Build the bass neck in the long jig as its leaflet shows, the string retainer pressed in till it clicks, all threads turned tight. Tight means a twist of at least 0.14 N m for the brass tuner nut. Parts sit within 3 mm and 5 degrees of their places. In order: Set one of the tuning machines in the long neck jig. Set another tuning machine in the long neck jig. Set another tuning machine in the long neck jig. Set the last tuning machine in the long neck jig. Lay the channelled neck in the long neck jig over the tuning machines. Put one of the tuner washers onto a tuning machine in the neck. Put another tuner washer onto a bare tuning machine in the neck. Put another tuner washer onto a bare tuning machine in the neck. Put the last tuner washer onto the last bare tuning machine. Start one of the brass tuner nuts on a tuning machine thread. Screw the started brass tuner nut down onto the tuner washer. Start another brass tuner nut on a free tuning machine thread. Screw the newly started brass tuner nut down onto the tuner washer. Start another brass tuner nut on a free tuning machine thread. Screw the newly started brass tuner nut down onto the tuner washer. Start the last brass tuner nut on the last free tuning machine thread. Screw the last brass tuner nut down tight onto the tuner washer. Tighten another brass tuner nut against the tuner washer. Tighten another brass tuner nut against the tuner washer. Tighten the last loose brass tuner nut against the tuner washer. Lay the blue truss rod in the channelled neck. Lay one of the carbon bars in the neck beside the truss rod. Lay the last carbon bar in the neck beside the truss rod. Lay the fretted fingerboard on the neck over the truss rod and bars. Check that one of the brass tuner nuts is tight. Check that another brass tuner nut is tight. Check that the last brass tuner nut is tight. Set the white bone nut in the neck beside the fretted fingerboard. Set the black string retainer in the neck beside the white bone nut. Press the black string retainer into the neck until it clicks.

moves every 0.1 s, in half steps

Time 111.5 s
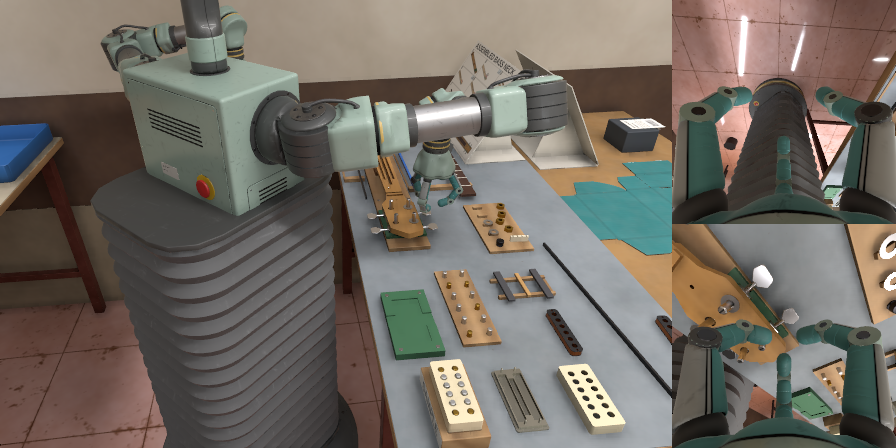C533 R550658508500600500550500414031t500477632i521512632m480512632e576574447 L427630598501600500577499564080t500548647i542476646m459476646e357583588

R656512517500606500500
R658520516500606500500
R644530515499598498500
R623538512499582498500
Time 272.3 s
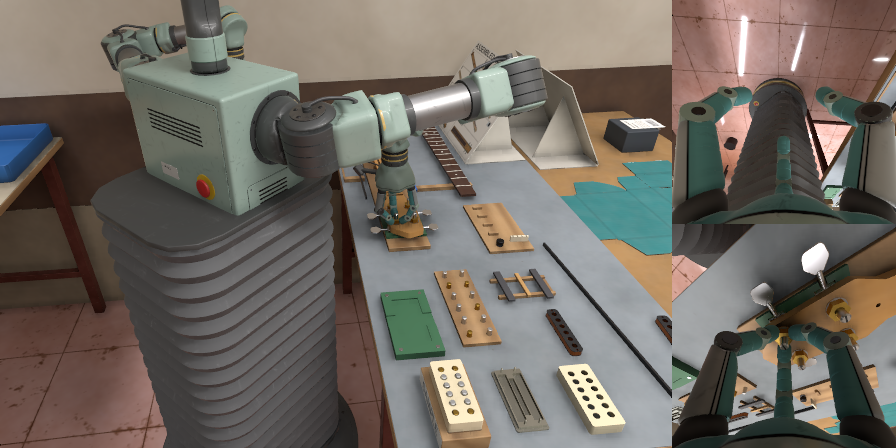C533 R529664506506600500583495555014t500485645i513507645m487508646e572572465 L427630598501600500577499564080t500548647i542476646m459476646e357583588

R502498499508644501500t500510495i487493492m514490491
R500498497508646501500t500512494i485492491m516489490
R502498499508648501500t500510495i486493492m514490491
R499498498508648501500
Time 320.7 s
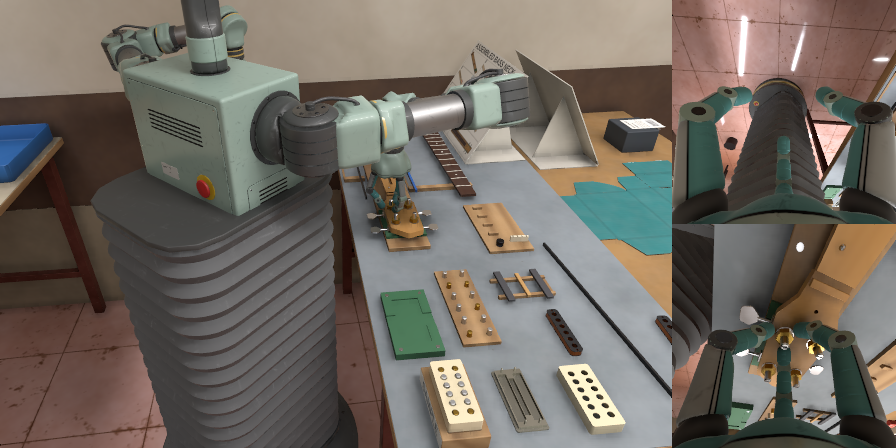C533 R528664523503600501600497493024t500480647i517510647m482510646e570581473 L427630598501600500577499564080t500548647i542476646m459476646e357583588

Rt500505500i495497500m504498500
Rt500504500m504498500
Rt500504498i494497497m505497498
Rt500510495i487492493m512493493
Rt500516491i480488487m519489488
Rt500517491i480488487m519489488
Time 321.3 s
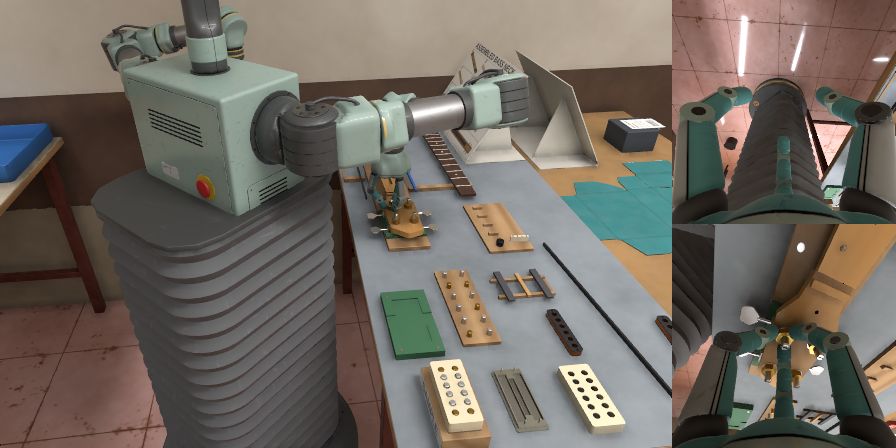C533 R527664523502600501600498493015t500484646i513508646m487508646e570581472 L427630598501600500577499564080t500548647i542476646m459476646e357583588

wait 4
R502500496
hold
hold
R502500496500514494500
R502500496501532492500
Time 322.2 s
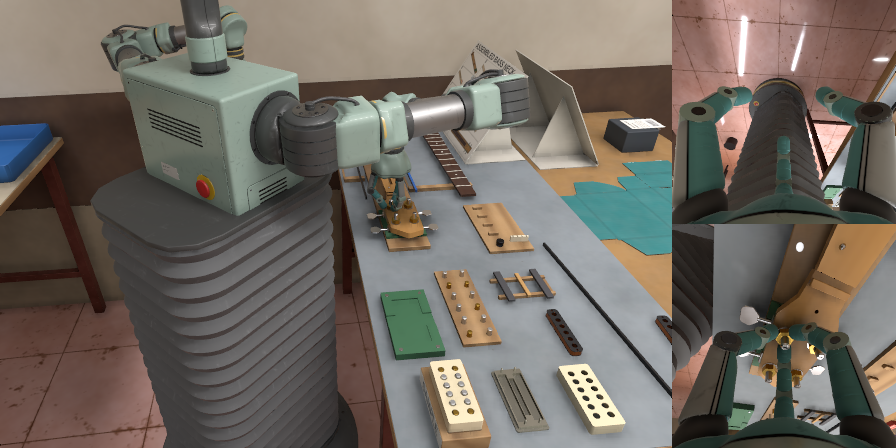C533 R527664522502600501600498492015t500484646i513508646m487508645e570581472 L427630598501600500577499564080t500548647i542476646m459476646e357583588

R500500497503568492500
R502500499506602495500i479488487m516488489
R503500500509626498500m514487490
R504500502508636501500i475490486m511486491
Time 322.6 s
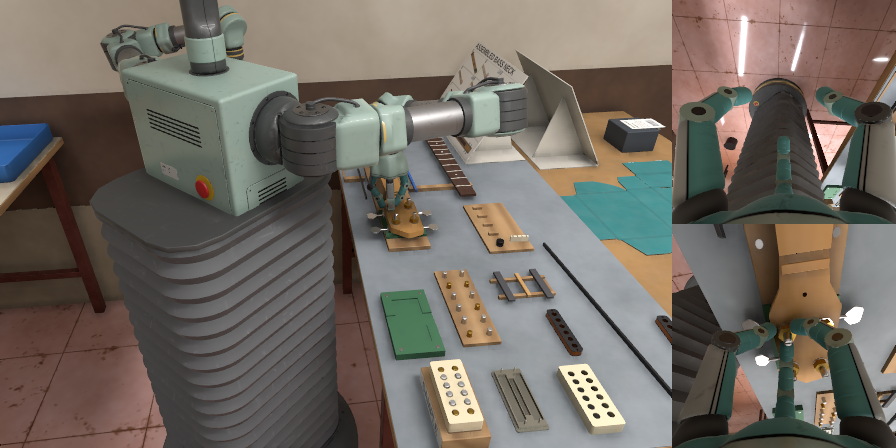C533 R526664521505600500579496439018t500481647i522504647m493507643e570585472 L426630598501600500577499564080t500548647i542476646m459476646e358583588

R507500505510638499500t500520490i472492485m507488493
R514502507509634498500i469492485m511493493
R521502508507600496500m507499496
R509502498t500511494i474491486m515499492
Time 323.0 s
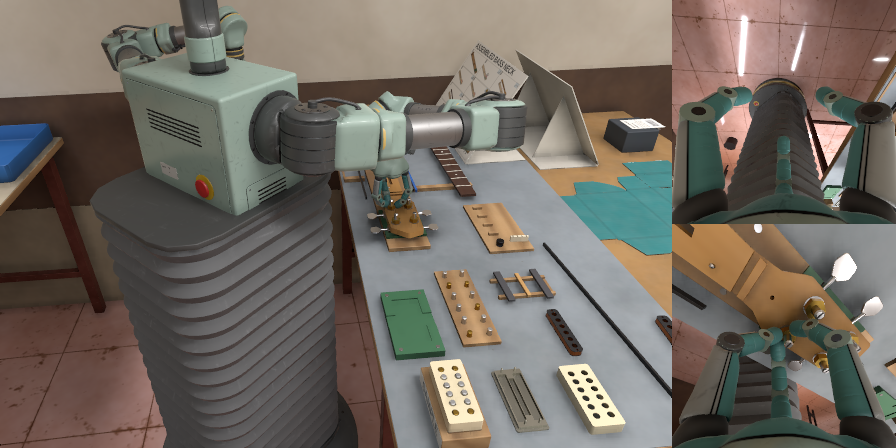C533 R527664523505600501527500404011t500489644i518506647m490497642e570592471 L426630598501600500577500564080t500548647i542476646m459476646e358583588

Ri478488486m516501492
Rt500510495i480486487m517502492
Rm519501491
R505502493498504501500t499513493i476485484m522499487
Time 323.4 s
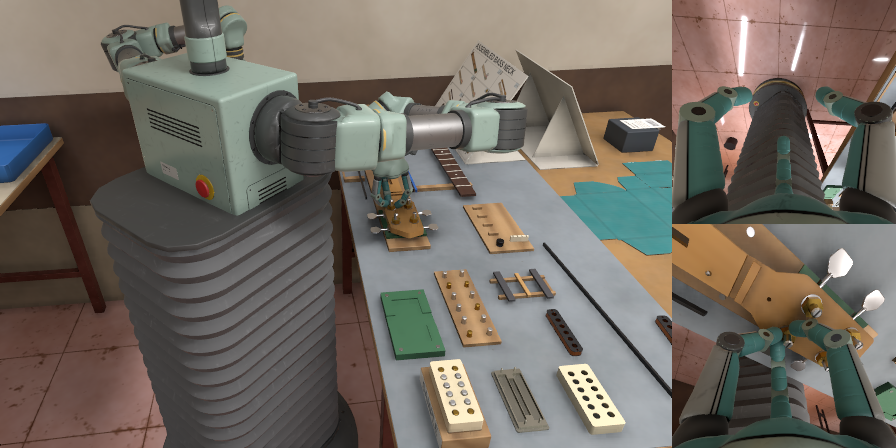C533 R527664523506600502520500402011t500489644i517505647m490497642e570593470 L426630598501600500577499564080t500548647i542476646m459476646e358583588

R506502492498514507500t499517490i471482479m527497483
R508502493499524511500t499518489i471482478m527497482
R508502493499534511500t499518489i470482478m527497481
R508502493500538506500t499517490i470485479m528497481
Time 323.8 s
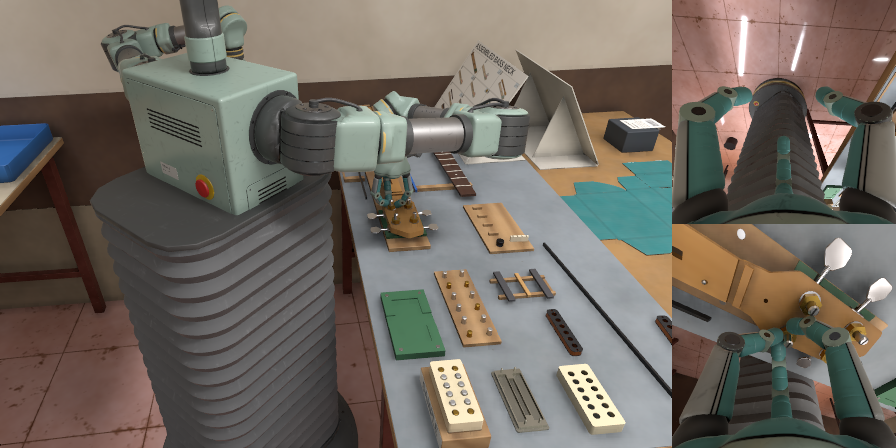C533 R527664523500600501506501400009t500490643i519500646m490498642e571595468 L426630598501600500577499564080t500548647i542476646m459476646e358583588

R506502492498538501500
R506502492499538498500t499516491i469489480m528495480
R506504489497538500500t500513491i469496480m523493483
R508506488497540500500t500512493i476500486m521493484
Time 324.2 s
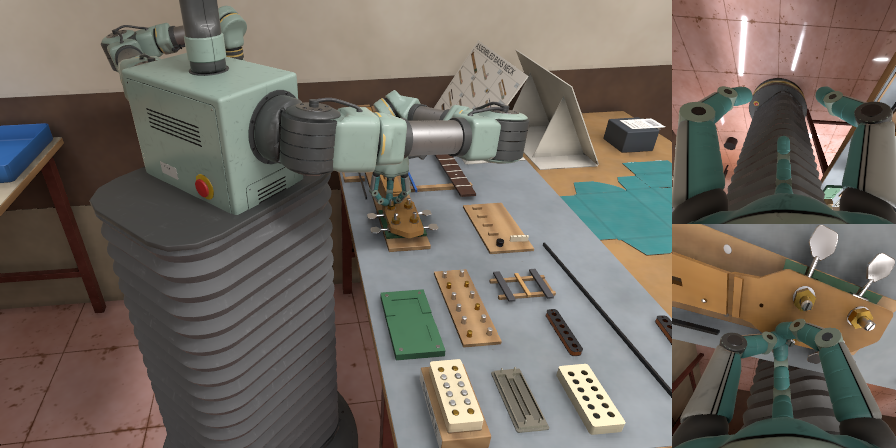C533 R527663524500600501485501401002t500495641i510493641m491500642e571597468 L426630598501600500577499564080t500548647i542476646m459476646e358583588

R507506486497540500500t500511493i477500487m520493485
R507506486497540500500
R505506485497538500500t500510494m520493486
R505506485497536500500i478500488
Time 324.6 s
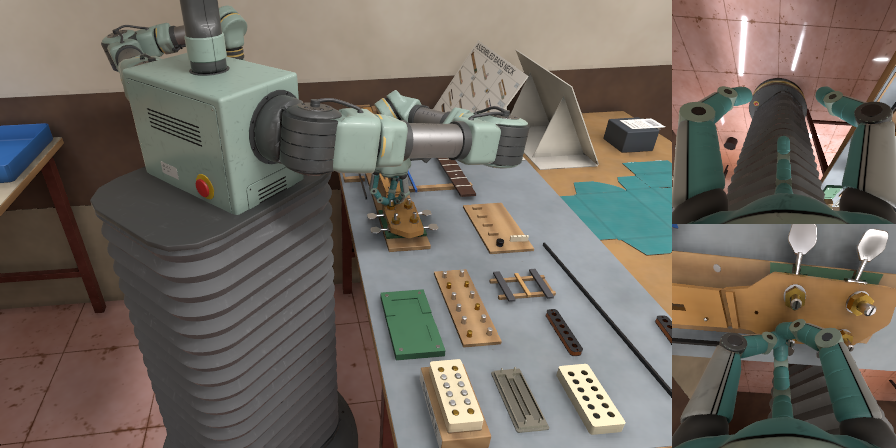C533 R527663524500600502463502407002t500494641i510493641m491500643e571599467 L426630598501600500577499564080t500548647i542476646m459476646e358583588

R505506485497526500500t500494503i496511503m502504501
R504506483497516500500t500502499i486505496m512498494
R502506485t500509495i478501489m520493487
Rt500506497i482503493m517496491
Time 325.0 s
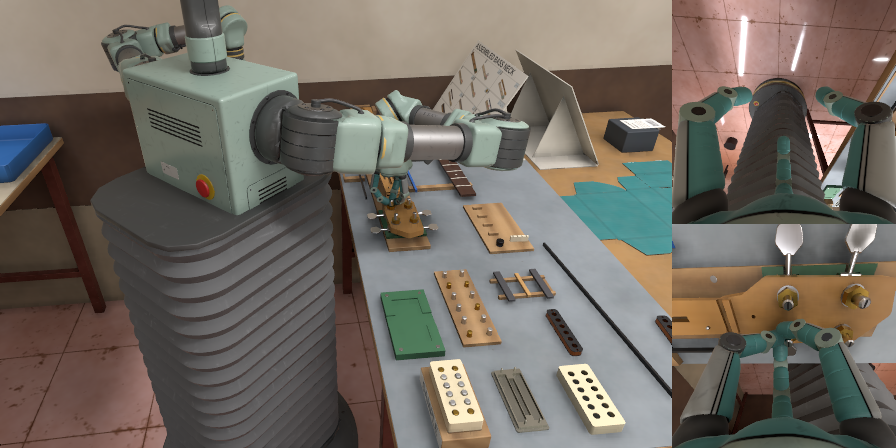C533 R528663524500600502455502411004t500493642i511493642m489501644e571599466 L427630598501600500577499564080t500548647i542476646m459476646e358583588

Rt500507497i482503492m518495490
R501508486496504501500t500508496i481502491m519495489
R501508486496516501500i480502490m520494488
R501508486496528501500t500509495i479501489
R501508486497526500500t500510495i478501489m521493487
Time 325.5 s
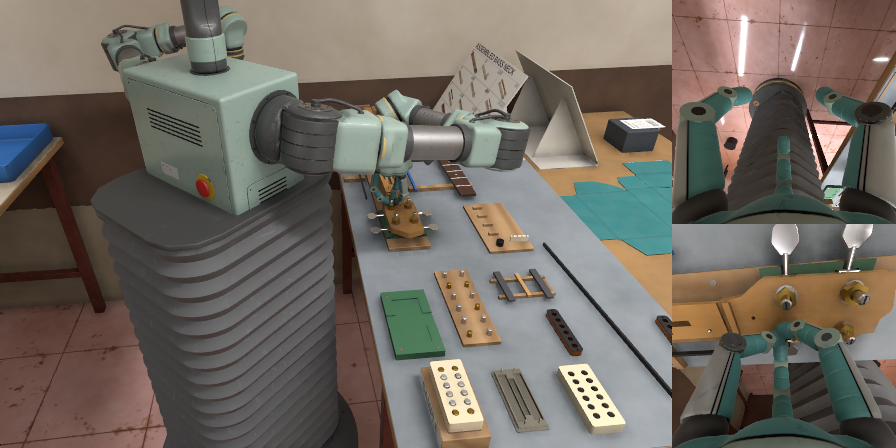C533 R528663524500600502449502414004t500494642i511493642m490501644e571600466 L426630598501600500577499564080t500548647i542476646m459476646e358583588

Rt500509495i479501489
R500508484497506500500i479502490m519493488
Rt500507496i481503491m518493489
Rt500506497i481503492m517494490
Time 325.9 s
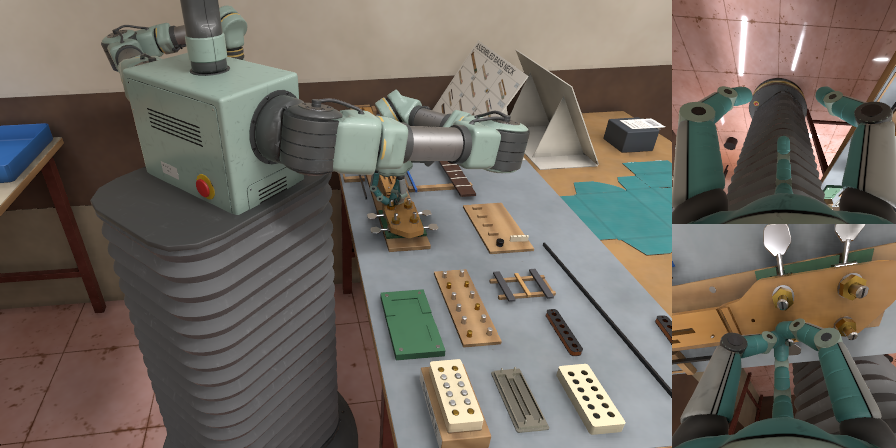C533 R528663524500600502443502418003t500494642i511492642m490502644e571601466 L426630598501600500577499564080t500548647i542476646m459476646e358583588

Ri483502492
Rt500501499i488504495m511497494
Rt500491503i499511501m500504500
Rt500485505i508516505m492509503
Rt500485505i509516505m490510503
Rt500484505i507517505m491510503
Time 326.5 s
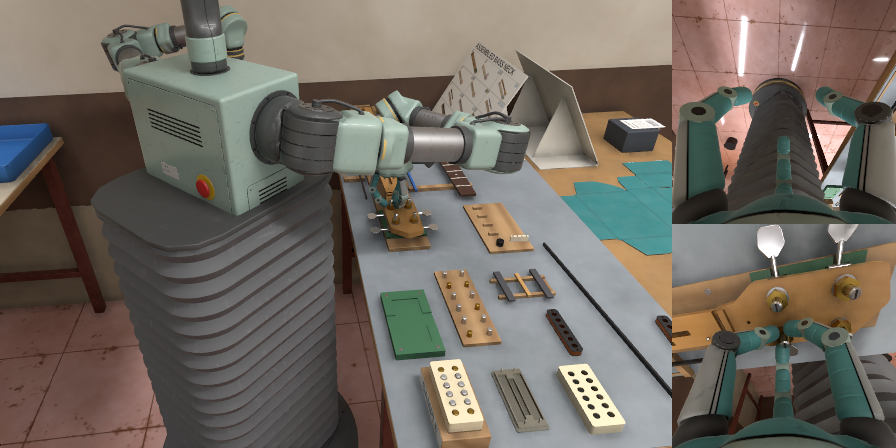C533 R528664522500600501443501418020t500482646i517503645m484508646e571601466 L427630598501600500577499564080t500548647i542476646m459476646e358583588

R499502498i504512502
hold
Ri502507501m500499500
R499500498t500503499i495498499m506496498
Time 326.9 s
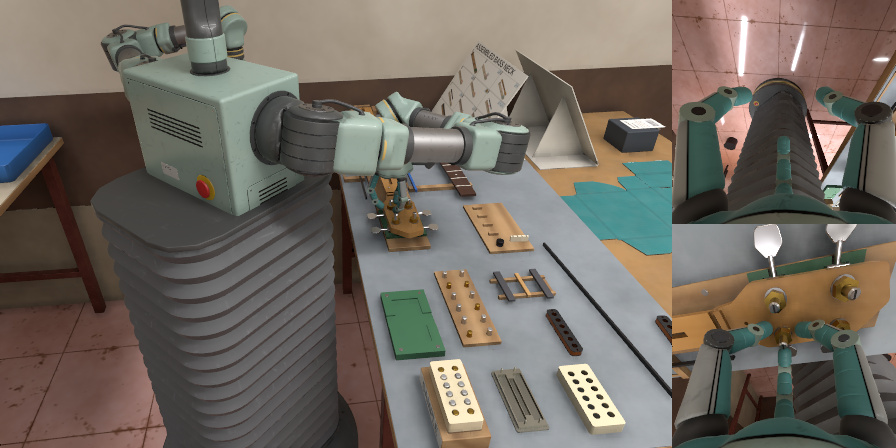C533 R528664522500600501443501418031t500476646i519512646m479513647e570601466 L427630598501600500577499564080t500548647i542476646m459476646e357583588

R500498497t500511496i486491494m515491493
Rt500519492i478486487m522487487
R500496497t500498501i505502502m497501501
Rt500494503i508504504m493504504
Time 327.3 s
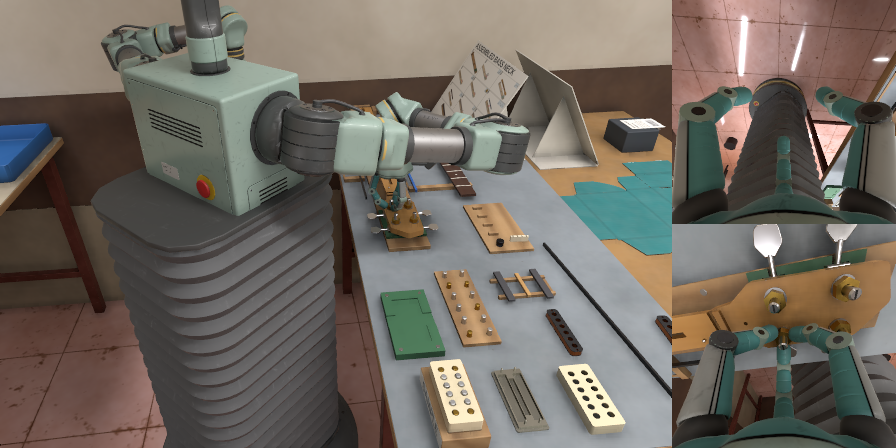C533 R528664522500600500443500418016t500483644i513508644m486508644e570601466 L427630598501600500577500564080t500548647i542476646m459476646e357583588

Rt500493503i509504504m493505504
Rt500497501i504502501m496502501
R500498497500498500500m500500499
R502492499500484500500t500501499m501499499
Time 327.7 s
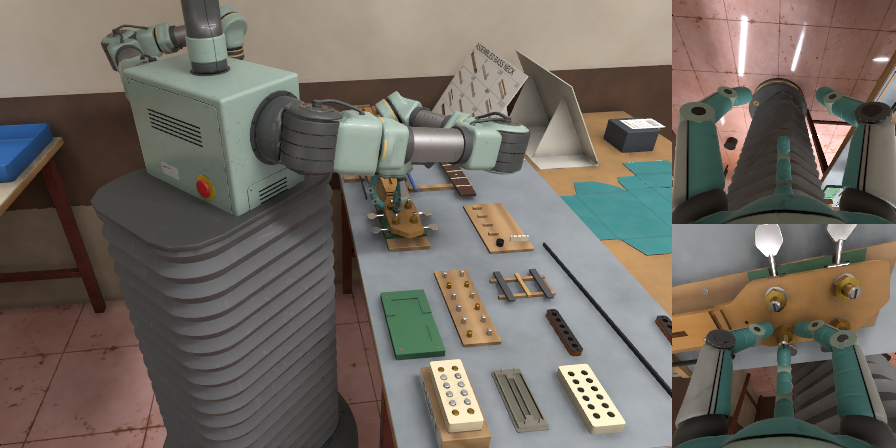C533 R528664522500600501443501418030t500477647i519511647m480511647e570601466 L427630598501600500577499564080t500548647i542476646m459476646e357583588

R502486499500468500500t500501500
R502482499500458500500i500499500
R499484498500456500500i499499500
R499488498500458500500
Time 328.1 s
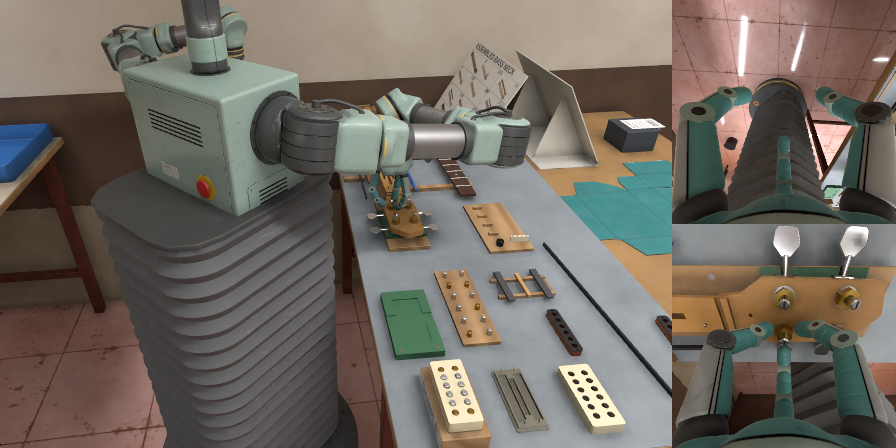C533 R528661523500600500461500408028t500478647i520511647m481511646e571597467 L427630598501600500577499564080t500548647i542476646m459476646e357583588

R500494497500458500500
R500496497500458500500
R500498497500458500500
R500504497500458500500
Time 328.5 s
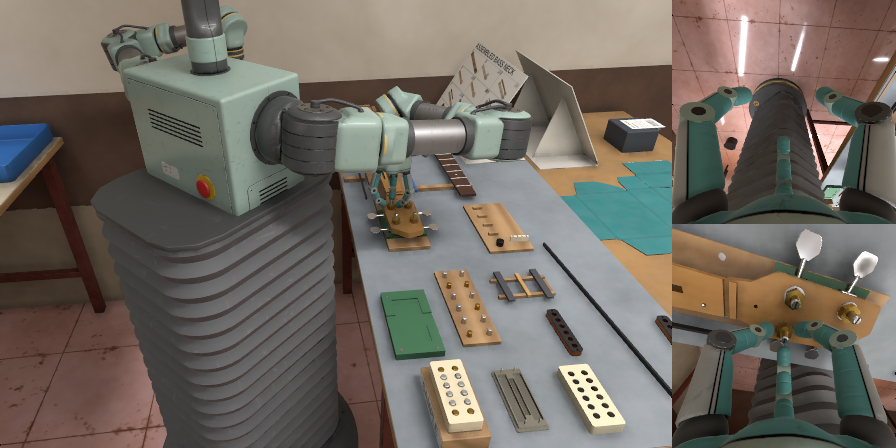C533 R528661522500600500485500401028t500478647i519511647m481511646e571595467 L427630598501600500577499564080t500548647i542476646m459476646e357583588

R500508497500458500500
R500512497500460500500
R500512497500462500500
R500508497500474500500
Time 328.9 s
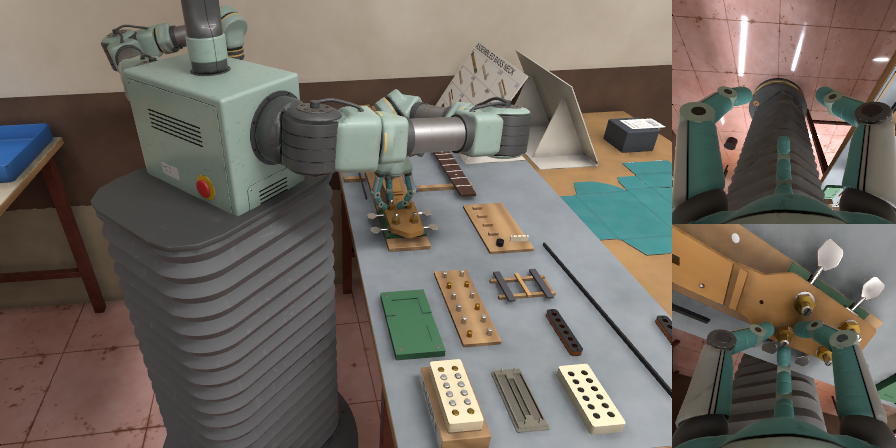C533 R528663523500600500507500400028t500478647i519511647m481511646e571594468 L427630598501600500577499564080t500548647i542476646m459476646e357583588

R500504497500486500500t500505500i496498500m503498500
R500500497m504498500
Rt500505500i495498500m504498500
Rt500505500i495497500m504498500
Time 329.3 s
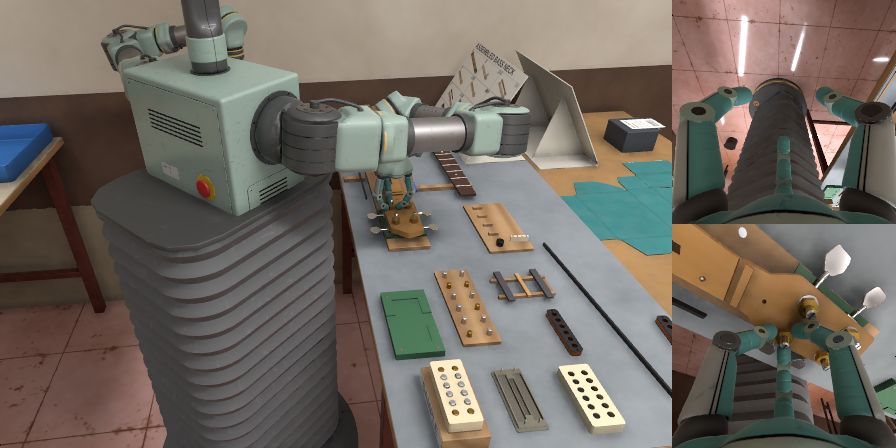C533 R528664523500600500516500401020t500483647i515509647m484509646e571594468 L427630598501600500577499564080t500548647i542476646m459476646e357583588

Rm504498500
Rt500504498i494497497m505497498
Rt500513492i483490489m516491490
Rt500521487i475485481m525486482
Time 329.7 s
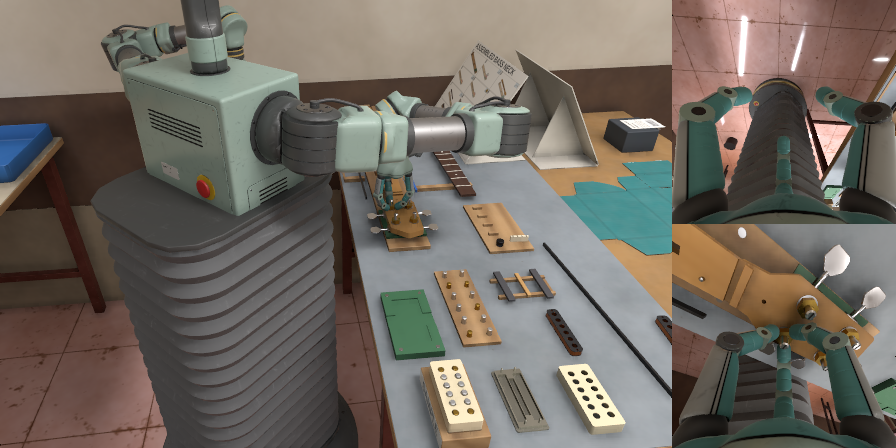C533 R528664523500600500516500401014t500485646i513508646m486508646e571594468 L427630598501600500577499564080t500548647i542476646m459476646e357583588

Rt500518489i477487484m522487484
Rt500523486i472484478m528484479
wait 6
R500494497500514500500
R500496497500528500500
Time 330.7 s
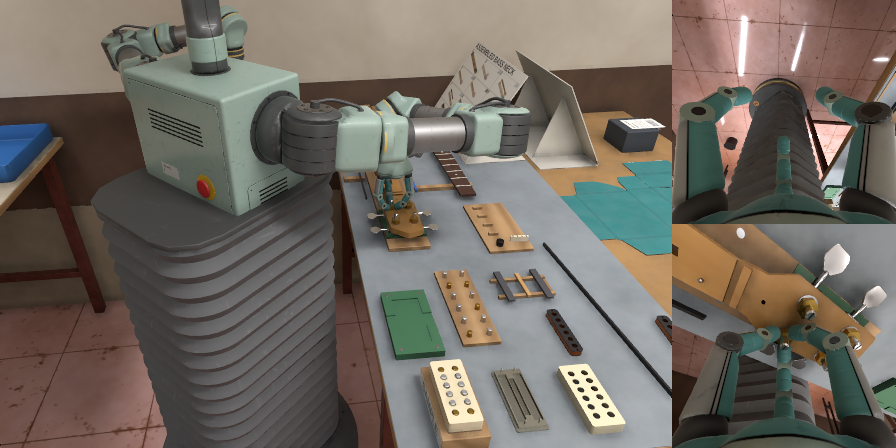C533 R528664523500600500512500401012t500486645i513507646m487508645e571594468 L427630598501600500577499564080t500548647i542476646m459476646e357583588

R500496497501540502500
R500496497503542500500
R500496497502542499500
R500496497500542500500i470486478m525482479
